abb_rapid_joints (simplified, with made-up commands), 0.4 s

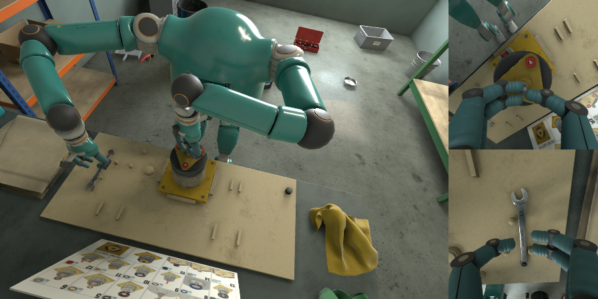R joints 78 80 -62 111 -92 82 -41, 460 -301 54, 0 1 -100, 1 -100 -1, 22, tips 0 -20 130, 12 19 131, -12 19 131. L joints 112 42 -68 110 -79 95 143, 391 7 185, 0 0 -100, 65 76 0, 2, tips 0 11 129, 12 -8 131, -12 -8 131. Torso joints 429. Base. Camera 774 139 766, -59 -4 -81, -23 97 12
T_ROB_R: MoveAbsJ [78.2,80.4,-61.7,111.1,-92.0,82.0,-41.0], v10, fine, tool0;
T_ROB_R: g_MoveTo 22.1;
T_ROB_R: Set_thumb [0.0,-20.1,129.6];
T_ROB_R: Set_index [11.5,18.9,130.9];
T_ROB_R: Set_middle [-11.5,19.3,131.1];
T_ROB_L: MoveAbsJ [112.5,42.2,-67.6,110.2,-79.4,95.1,142.7], v10, fine, tool0;
T_ROB_L: g_MoveTo 1.8;
T_ROB_L: Set_thumb [0.0,11.2,129.3];
T_ROB_L: Set_index [11.5,-7.6,130.9];
T_ROB_L: Set_middle [-11.5,-7.9,131.1];
Set_torso [429.1];
Set_base [0.0,0.0,0.0];

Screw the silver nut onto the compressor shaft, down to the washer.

T_ROB_R: g_MoveTo 22.6;
T_ROB_R: Set_thumb [0.0,-20.7,129.6];
T_ROB_R: Set_index [11.5,19.0,130.8];
T_ROB_R: Set_middle [-11.5,19.4,131.0];
T_ROB_L: MoveAbsJ [112.6,42.2,-67.6,110.2,-79.4,95.1,142.7], v10, fine, tool0;
T_ROB_L: g_MoveTo 0.0;
T_ROB_L: Set_thumb [0.0,6.6,126.9];
T_ROB_L: Set_index [11.5,-2.6,126.9];
T_ROB_L: Set_middle [-11.5,-3.5,128.8];
Set_base [0.1,0.1,0.0];
